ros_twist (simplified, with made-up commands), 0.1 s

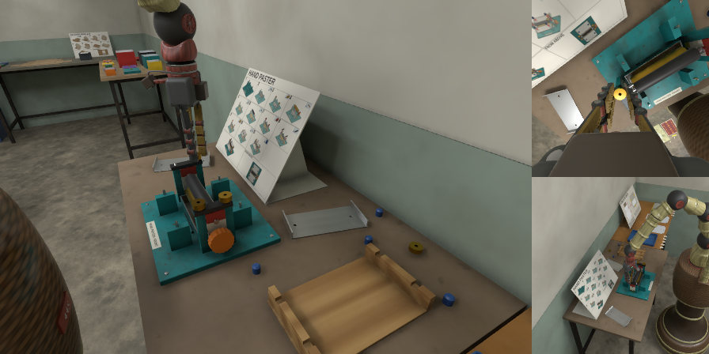R 460 304 139, 0 0 -100, -43 -90 0, 23. Base. Camera 388 -385 433, 30 82 -49, 93 -36 -3

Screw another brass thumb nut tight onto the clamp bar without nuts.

twist: {linear: {x: 0.000, y: 0.000, z: 0.000}, angular: {x: 0.00, y: -0.01, z: -2.05}}
gripper: {position: 0.013}
cmd_vel: {linear: {x: 0.000, y: 0.000}, angular: {z: 0.00}}
